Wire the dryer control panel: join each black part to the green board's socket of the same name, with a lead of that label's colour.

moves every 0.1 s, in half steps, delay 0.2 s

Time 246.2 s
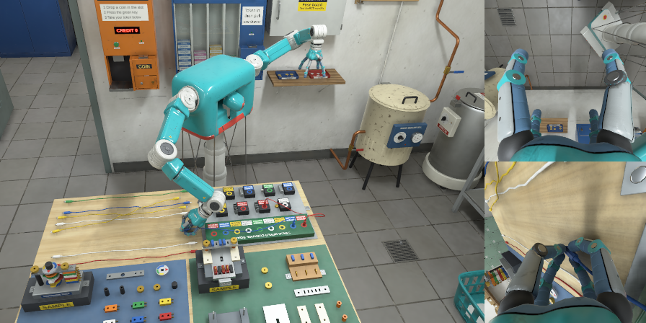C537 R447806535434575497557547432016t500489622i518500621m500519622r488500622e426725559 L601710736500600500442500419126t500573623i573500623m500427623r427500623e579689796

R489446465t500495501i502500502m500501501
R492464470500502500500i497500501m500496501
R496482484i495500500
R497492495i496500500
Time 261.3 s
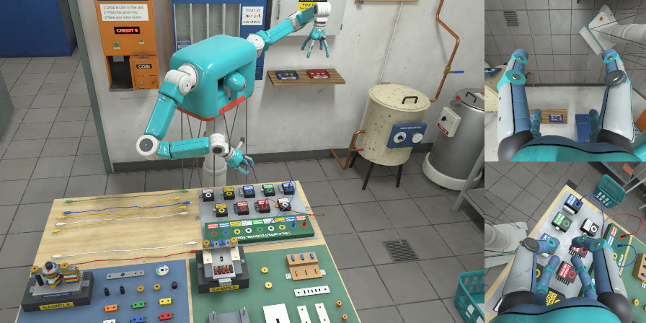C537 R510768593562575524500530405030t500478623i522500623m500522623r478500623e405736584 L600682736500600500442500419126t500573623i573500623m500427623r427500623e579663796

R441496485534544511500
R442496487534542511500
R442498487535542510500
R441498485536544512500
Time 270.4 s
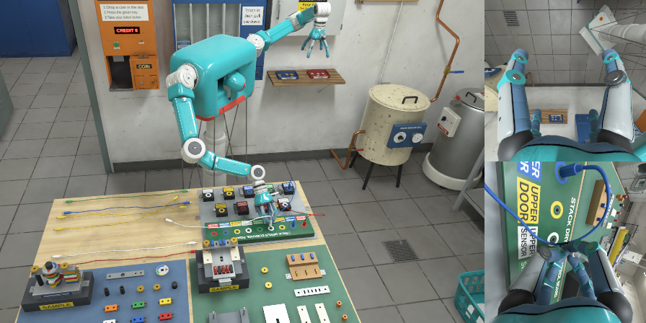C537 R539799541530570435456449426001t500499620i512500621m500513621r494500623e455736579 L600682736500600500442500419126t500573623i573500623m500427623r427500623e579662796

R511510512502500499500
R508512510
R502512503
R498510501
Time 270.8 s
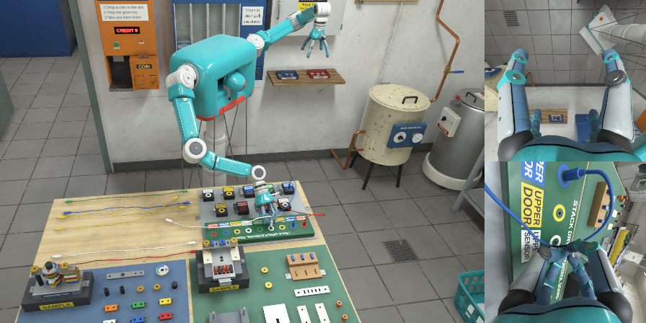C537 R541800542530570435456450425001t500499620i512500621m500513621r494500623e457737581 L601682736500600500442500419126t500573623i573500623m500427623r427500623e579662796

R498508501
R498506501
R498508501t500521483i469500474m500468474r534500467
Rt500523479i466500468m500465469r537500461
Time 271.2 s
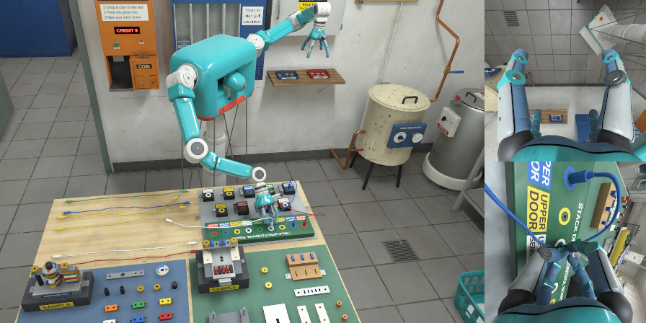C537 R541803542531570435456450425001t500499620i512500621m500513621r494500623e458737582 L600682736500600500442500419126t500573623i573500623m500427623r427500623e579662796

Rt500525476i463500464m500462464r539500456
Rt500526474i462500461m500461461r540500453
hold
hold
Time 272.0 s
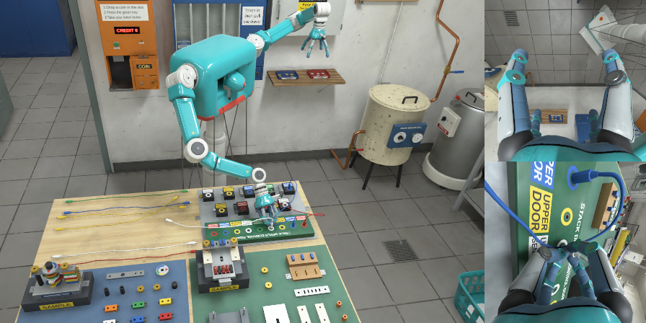C537 R541804542531569435456450426001t500500619i512500621m500514621r494500623e459738582 L600682736500600500442500419126t500573623i573500623m500427623r427500623e579662796

R500524500
R498528501
R500530500
hold
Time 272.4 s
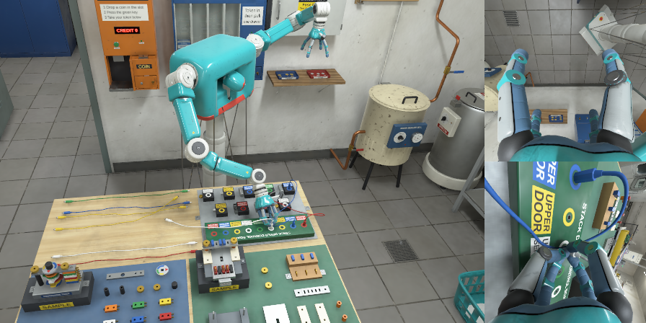C537 R541805542531568434456449426001t500500619i512500621m500514621r494500622e459738583 L600682737500600500442500419126t500573623i573500623m500427623r427500623e579662796

hold
hold
R498516501
R498506501
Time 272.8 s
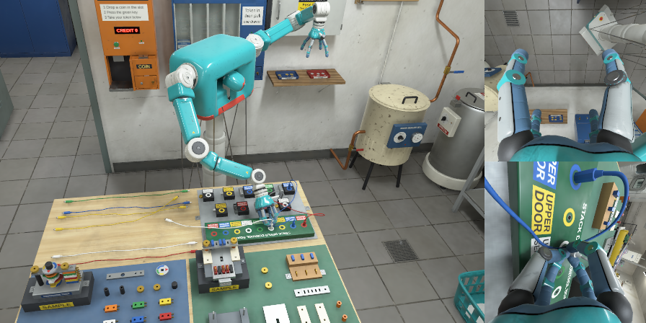C537 R541805542531568434455449426000t500500619i512500621m500514622r494500622e459739583 L600682737500600500442500419126t500573623i573500623m500427623r427500623e579662796

R498500501
R498494501
R498492501
hold
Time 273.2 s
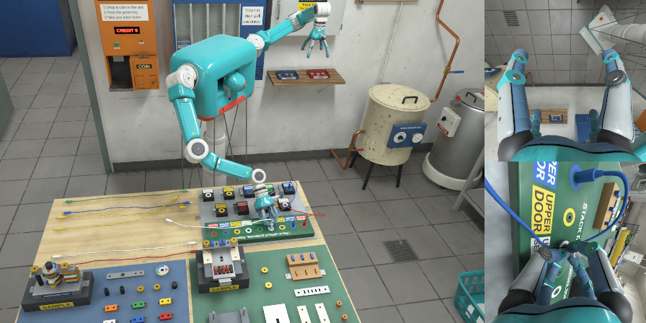C537 R541805542531570435456450425000t500500619i511500621m500514622r494500623e458738583 L601683736500600500442500419126t500573623i573500623m500427623r427500623e579662796

hold
R500494500500500500500t500522480i465500466m500463466r537500459
R500496500t500506493i479500484m500477484r521500481
Rt500486502i501500498m500498498r495500497
R498496501t500478504i510500502m500508502r485500501
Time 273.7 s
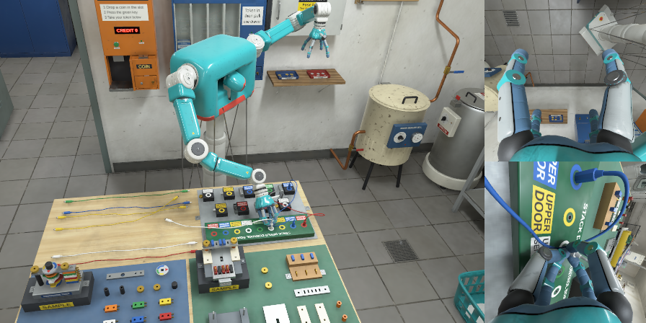C537 R541805542530570436456450425000t500500619i511500621m500514622r494500623e458738583 L601682736500600500442500419126t500573623i573500623m500427623r427500623e579662796

R499494503i511500502m500509502e501494493
R497488504i511500502m500508502
R492472514t500493502i505500501r492500502
R483450523i501500500m500501500r497500500
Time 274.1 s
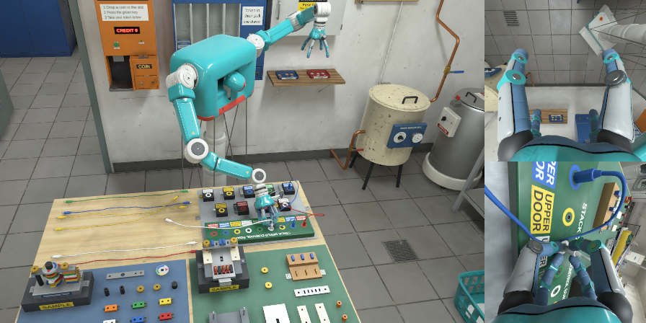C537 R541804542531570435456450425025t500482622i520500623m500520623r483500622e458737581 L600682736500600500442500419126t500573623i573500623m500427623r427500623e579662796

R467422523t500499500i499500500m500499500
R448402518502498503500t500501500e437466457
R419414499509486520500e422440443
R394436482518474536500
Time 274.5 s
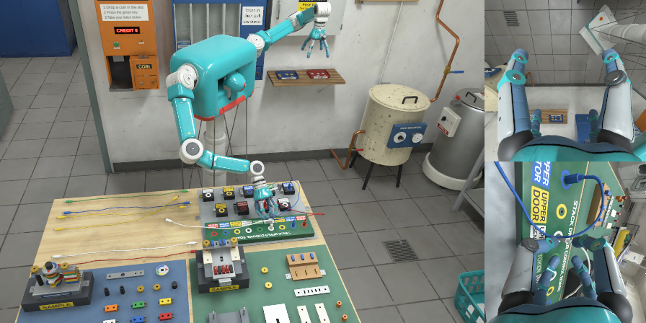C537 R536791547530570436457450425032t500477623i522500623m500523623r478500623e448733575 L601682736500600500442500419126t500573623i573500623m500427623r427500623e579662796

R386458477523470542500
R388472476524468544500
R392482478524466546500
R397486480524468546500
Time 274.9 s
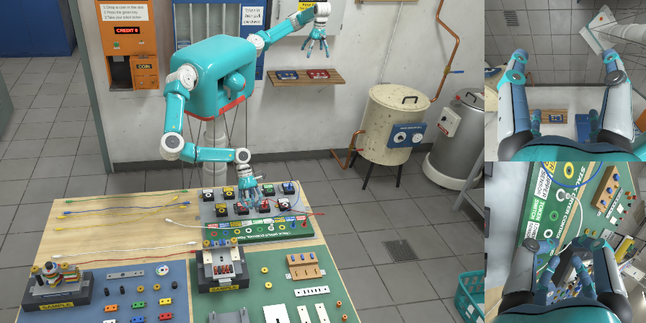C537 R513779543521585451485454413030t500478623i522500623m500522623r478500623e429716564 L600682736500600500442500419126t500573623i573500623m500427623r427500623e579662796

R402488481524468544500
R404492480524468544500
R405494482524468544500
R409494484523468545500
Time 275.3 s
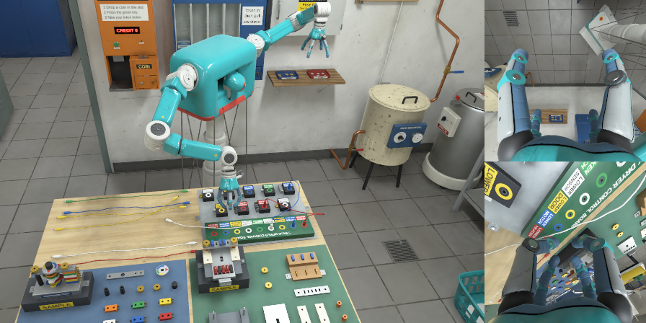C537 R490776539499596471521471407030t500478623i522500623m500522623r478500623e421703561 L600682736500600500442500419126t500573623i573500623m500427623r427500623e579662796

R409496484523468545500
R406498484523468545500
R402500484523468545500
R398504486524466544500
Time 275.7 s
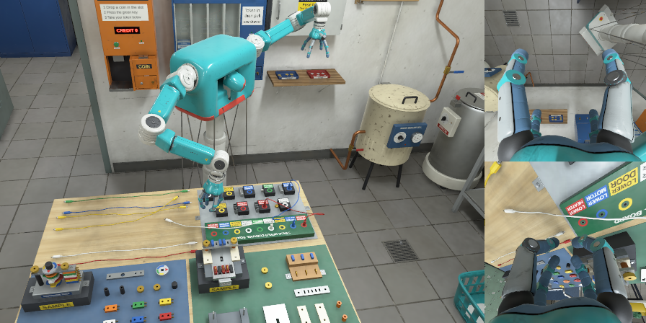C537 R469776536472595484548500412030t500478623i522500623m500522623r478500623e418698561 L600682736500600500442500419126t500573623i573500623m500427623r427500623e579662796

R392508487524466544500
R387512485522470543500e488492502
R385520486516478532500
R395528488509486520500
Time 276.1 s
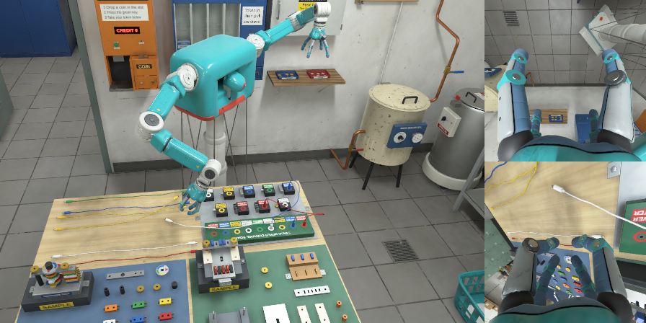C537 R445777533445583490563534430030t500478623i522500623m500522623r478500623e415696561 L600682736500600500442500419126t500573623i573500623m500427623r427500623e579662796

R421536494506492510500
R455534498
R481522499
hold
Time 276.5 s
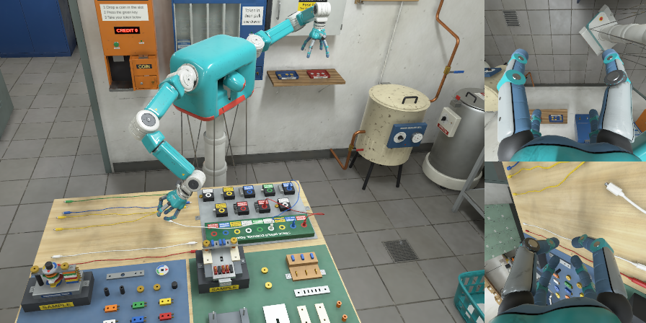C537 R425783531435575491563547439030t500478623i522500623m500522623r478500623e411697563 L600682736500600500442500419126t500573623i573500623m500427623r427500623e579662796

hold
hold
R498498501
hold
R500502509500502500500
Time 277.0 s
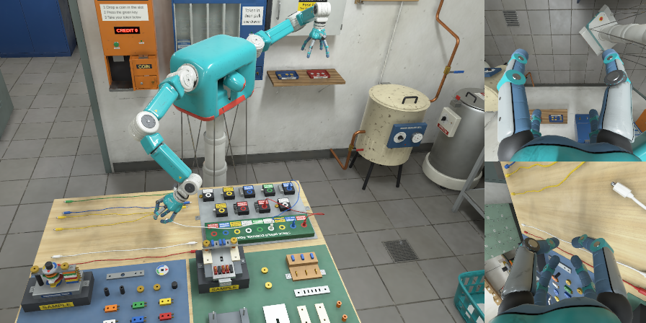C537 R423785530435575490563547439030t500478623i522500623m500522623r478500623e411697563 L600682736500600500442500419126t500573623i573500623m500427623r427500623e579662796

R503512521500506500500
R503520530500516500500
R503522535500530500500
R504520532500540500500
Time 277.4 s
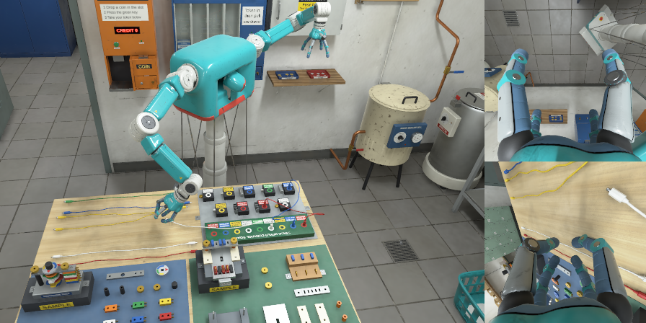C537 R424788535434575494560547435030t500478623i522500623m500522623r478500623e411700563 L600682736500600500442500419126t500573623i573500623m500427623r427500623e579662796

R504520532500542500500
R502518529500536500500
R501514522500526500500
R502508515500516500500
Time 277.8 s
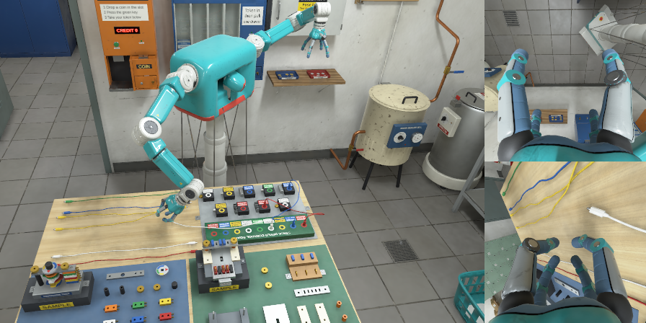C537 R425793542435575513538547420030t500478623i522500623m500522623r478500623e413705564 L600682736500600500442500419126t500573623i573500623m500427623r427500623e579662796

hold
R498498501500502500500
hold
hold
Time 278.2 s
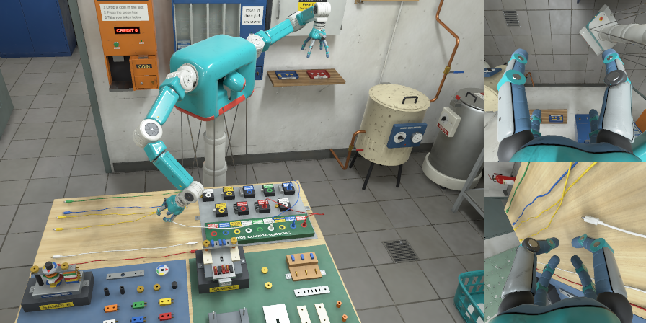C537 R425794544437575518532547418030t500478623i522500623m500522623r478500623e413706564 L600682736500600500442500419126t500573623i573500623m500427623r427500623e579662796

R504514516
R508534530
R509554536
R508564535
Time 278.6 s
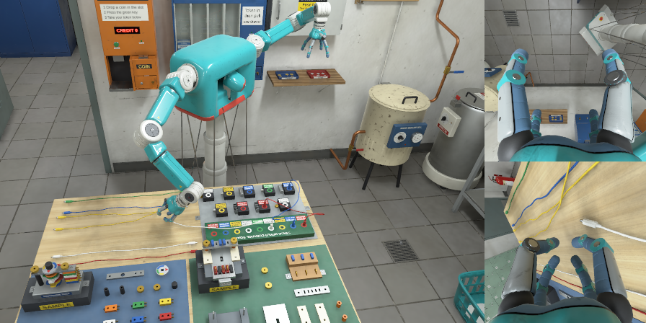C537 R426798547437575518532547418030t500478623i522500623m500522623r478500623e414709565 L600682736500600500442500419126t500573623i573500623m500427623r427500623e579662796

R505558522
R503542510
R500520504
R499508503499498498500
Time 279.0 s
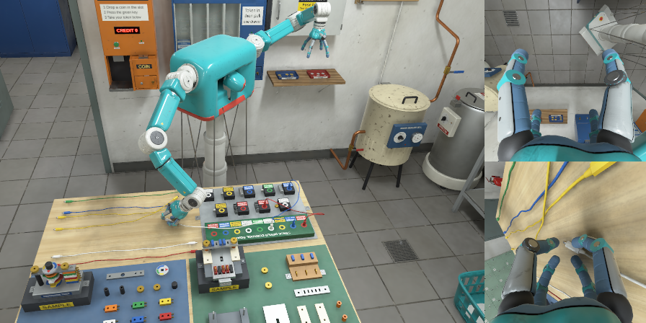C537 R427810552436575518531547418028t500478623i521500622m500520623r478500623e418718567 L600682736500600500442500419126t500573623i573500623m500427623r427500623e579662796

hold
Ri504500502m500505502
Rt500505500i500500502m500500502r503500500
Rt500506500i499500502m500498502r504500501
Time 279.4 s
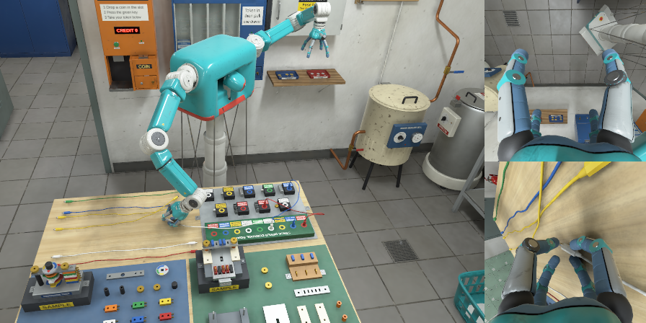C537 R428811552437575517533546417026t500478623i518500621m500518622r478500623e418718567 L600683736500600500442500419126t500573623i573500623m500427623r427500623e579662796

Ri498500501m500498501r504500500
Rt500506500i503500501m500502501r505500500
Rt500506500r506500500
Rt500506500
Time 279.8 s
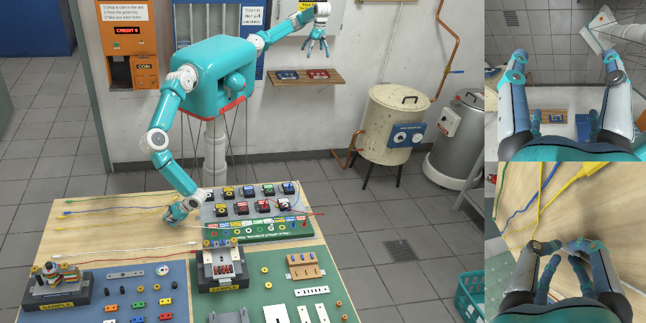C537 R428811552437576517533546417017t500485623i516500622m500515622r482500623e418718567 L601683736500600500442500419126t500573623i573500623m500427623r427500623e579662796

Rt500506500m500503501r505500500
Rt500506499r506500499
Rt500506500r506500500
R497502502t500501500r506500500
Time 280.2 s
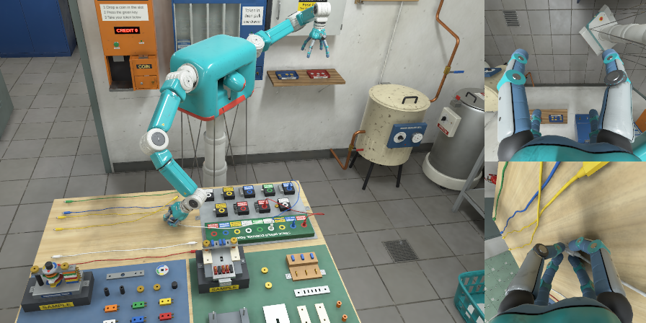C537 R428811552437576517533546417010t500492624i516500621m500516622r488500623e418718567 L601683736500600500442500419126t500573623i573500623m500427623r427500623e579662796

Rr505500500
Rr507500499
Rt500516491i485500493m500484492r520500487
Rt500528479i469500478m500468477r534500468
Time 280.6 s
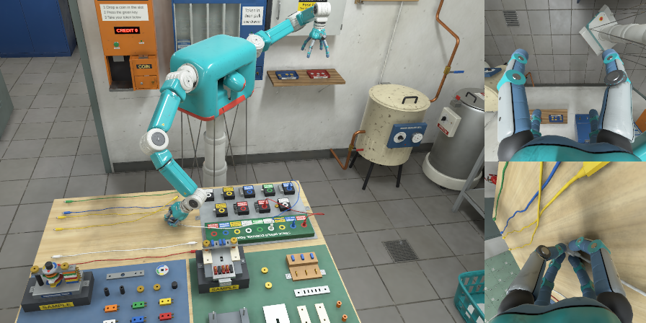C537 R428811552437575517533546417010t500492624i516500622m500516622r492500624e418718567 L601683736500600500442500419126t500573623i573500623m500427623r427500623e579662796

Rt500534468i461500463m500460461r540500450
Ri463500464m500463464r539500453
Rm500463463
hold
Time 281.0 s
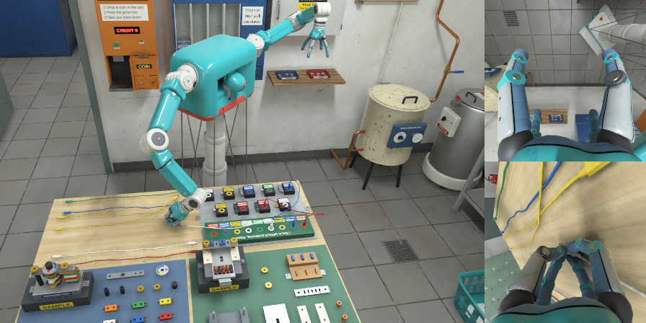C537 R427811552436575517532546418003t500496622i514500621m500512621r495500622e418718567 L601683736500600500442500419126t500573623i573500623m500427623r427500623e579662796

Rt500531470
hold
hold
R501478502
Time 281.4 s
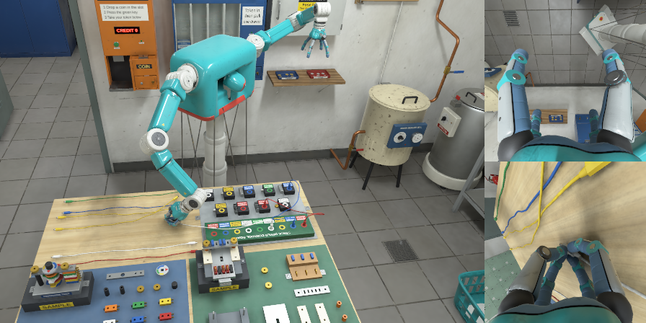C537 R427811552436575517532547418003t500496622i514500621m500512621r495500622e418718567 L600683736500600500442500419126t500573623i573500623m500427623r427500623e579662796

R504450503
R510418501501500497500t500530473i464500468m500465467r536500459e477438483
R522396506500500496500t500525479i470500476m500470475r532500468
R540390510497500486500
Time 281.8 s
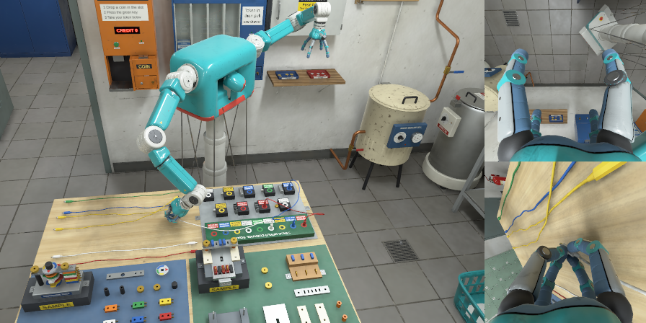C537 R429801552437576518533546418002t500496622i514500621m500512621r496500622e415711565 L600682736500600500442500419126t500573623i573500623m500427623r427500623e579662796

R555396513495498475500t500528476i467500471m500467471r535500463
R573412516496496468500t500530472i464500466m500464465r537500457
R589428519494496464500t500531470i463500464m500463463r538500454
R600444520493498463500t500530473i464500468m500465467r537500459
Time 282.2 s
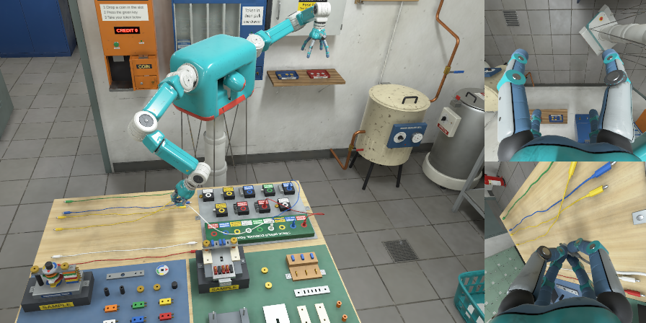C537 R441780555451586514542537417003t500496622i514500621m500512621r495500622e409694563 L600682736500600500442500419126t500573623i573500623m500427623r427500623e579662796

R606458521494498460500t500525479i470500476m500470475r532500468
R611470523493496458500t500524481i472500478m500472478r530500471
R611480523493496458500
R611486523493496458500r531500471
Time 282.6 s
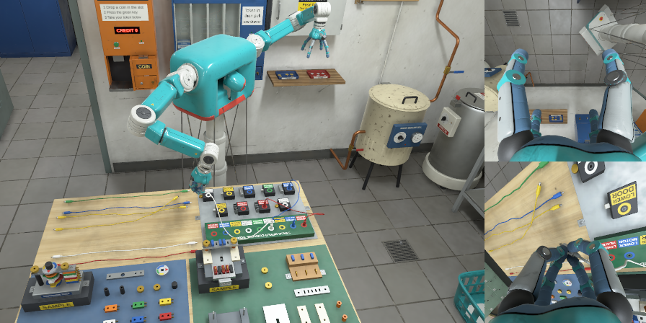C537 R466770559478597507552518417003t500496622i514500621m500512621r495500622e410691562 L600682736500600500442500419126t500573623i573500623m500427623r427500623e579662796

R611492523492496457500
R614496523493496454500e528530496
R614498523493496456500
R616502522492496457500t500527478i468500474m500468473r534500466
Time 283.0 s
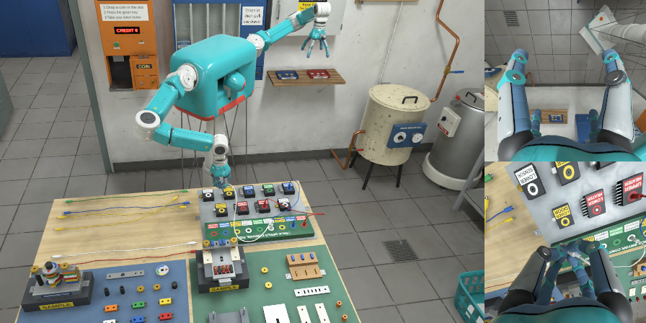C537 R492769564511599502557495418003t500496622i514500621m500512621r495500622e416697561 L600682736500600500442500419126t500573623i573500623m500427623r427500623e579662796

R616506522492496457500t500524481i472500478m500472478r531500471
R614508523493496458500t500527478i468500474m500468473r534500466
R613512522491496459500t500529474i465500469m500465468r536500460
R615520521492498461500t500531470i463500464m500463463r538500455
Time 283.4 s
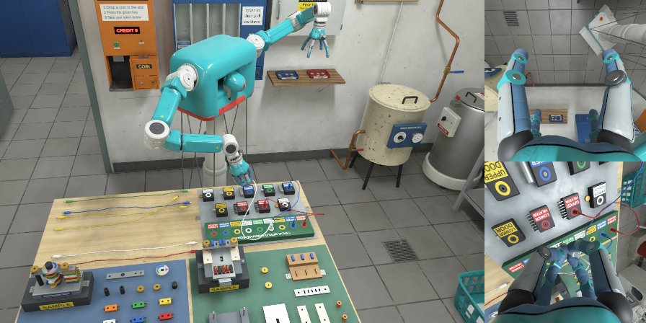C537 R519770569542591497554472421003t500496622i514500621m500512621r495500622e425710562 L600682736500600500442500419126t500573623i573500623m500427623r427500623e579662796

R613532522493498463500
R607548520493496467500
R598562519493498472500
R577578514496500481500
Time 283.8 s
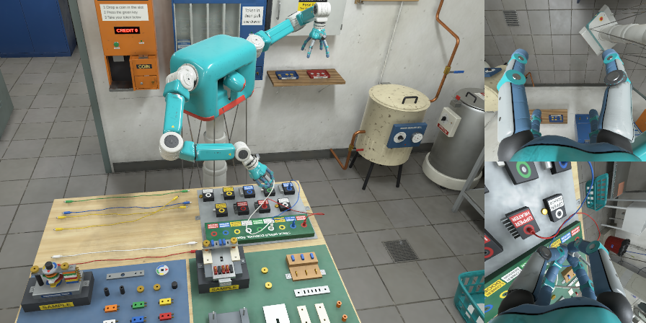C537 R545778573566575494546454424002t500496622i513500621m500512621r496500621e439726569 L600682736500600500442500419126t500573623i573500623m500427623r427500623e579662796

R551588510
R528574505
R508552502
R500526500t500530472i465500467m500465466r536500459
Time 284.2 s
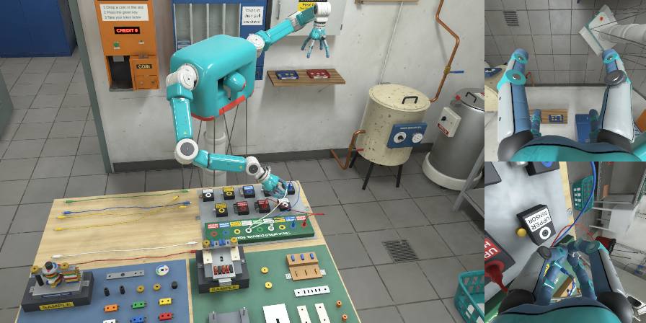C537 R558795576572569493542449425002t500496622i513500621m500512621r496500621e450737578 L601683736500600500442500419126t500573623i573500623m500427623r427500623e579662796

Rt500525479i470500476m500470475r532500469
Rt500524481i472500478m500472478r530500472
hold
R498498501
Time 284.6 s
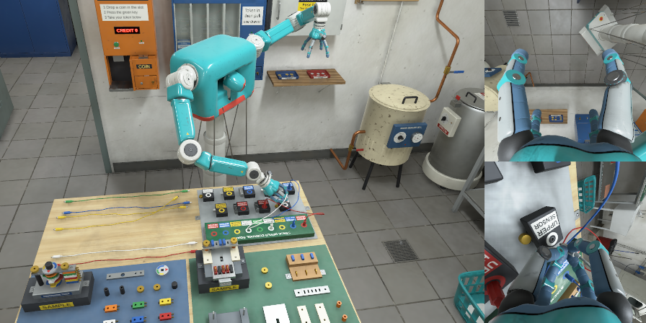C537 R558798576572569493542449425003t500496622i514500621m500512621r495500622e451738580 L600682736500600500442500419126t500573623i573500623m500427623r427500623e579662796

R496506505498500501500
R494512510497500502500
R496514509497500502500
R499512503e507498501
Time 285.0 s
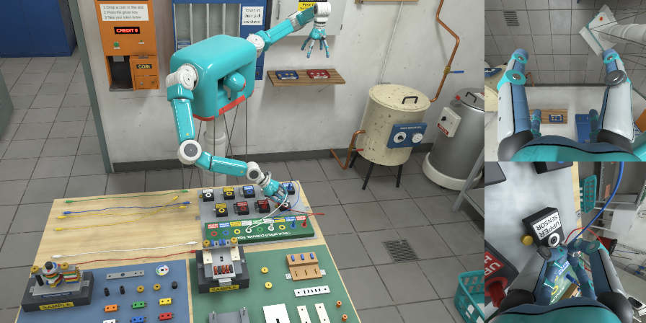C537 R557800577571570492543449426003t500496622i514500621m500512621r495500622e451739581 L600682736500600500442500419126t500573623i573500623m500427623r427500623e579662796

R500510500e506496499
R500508500e504500503
R498508501e503504505
R497508502t500525479i470500476m500470475r532500469
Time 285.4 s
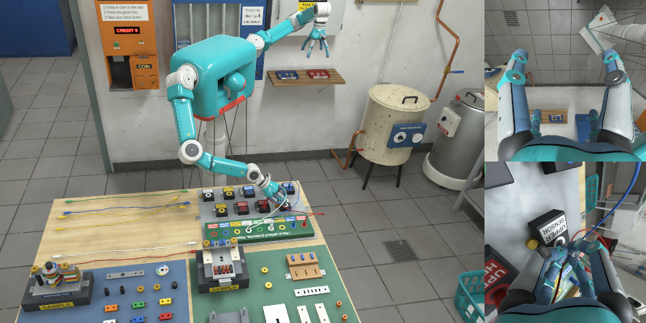C537 R558803577571570492543448426003t500496622i514500621m500512621r495500622e452739581 L601682736500600500442500419126t500573623i573500623m500427623r427500623e579662796

R497508502501500502500t500528475i467500471m500467470r535500463
Rt500530472i464500466m500464465r537500458
Rt500531470i463500464m500463463r538500455
hold
